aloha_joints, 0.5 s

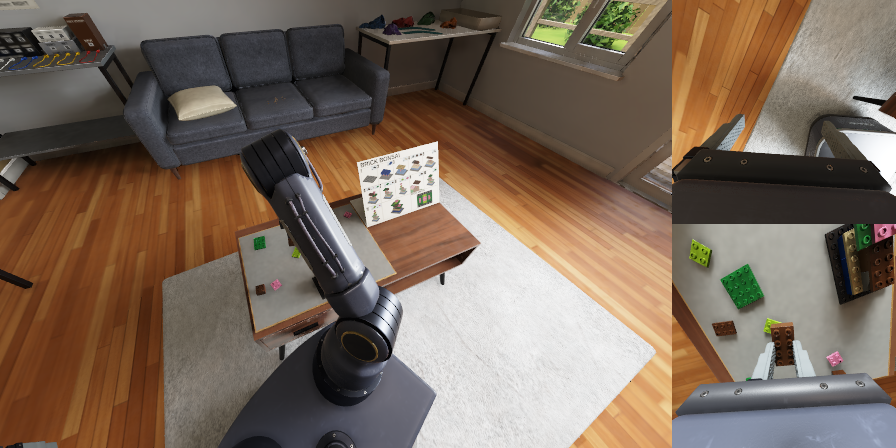R joints -13 48 -45 97 21 39 93, 473 -338 553, 1 0 -100, -79 61 -1, 24. L joints 27 29 -5 97 -21 46 -17, 421 437 597, 0 0 -100, 0 -100 0, 110. Torso joints 227. Base. Head -49 50. Camera 23 -57 1244, 42 -48 -77, -75 -66 0
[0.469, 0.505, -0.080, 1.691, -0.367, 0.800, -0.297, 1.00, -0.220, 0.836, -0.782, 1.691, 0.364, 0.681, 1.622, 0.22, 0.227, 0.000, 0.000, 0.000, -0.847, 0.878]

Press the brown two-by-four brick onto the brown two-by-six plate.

[0.468, 0.505, -0.080, 1.691, -0.367, 0.799, -0.296, 1.00, -0.241, 0.598, -0.781, 2.168, 0.243, 0.383, 1.345, 0.00, 0.227, 0.000, 0.000, 0.000, -0.847, 0.878]
